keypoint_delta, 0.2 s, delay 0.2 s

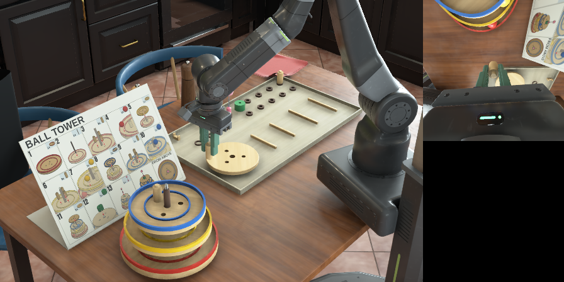R -11 963 1439, 0 100 1, -77 0 64, 21. Base. Camera 1152, 0 55 84, 100 1 0

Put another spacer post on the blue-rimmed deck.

R456484406484499510516500484 B500500500
